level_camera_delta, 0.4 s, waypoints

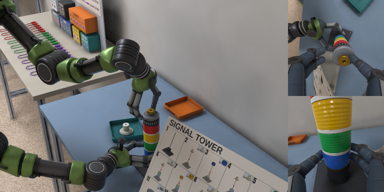R -4 856 1086, 93 9 37, 37 -1 -93, 50, tips 0 -32 145, 12 34 146, -12 34 146. L -18 682 1078, -1 100 -1, 73 1 69, 50, tips 0 37 146, 12 -30 147, -12 -30 147. Base. Camera 923, -2 50 87, 100 3 0

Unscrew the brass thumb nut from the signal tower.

R499500499500500500485t500526492i500477494m500477494 L505500513501505499489t500489499i500500500m500500500 B500500500
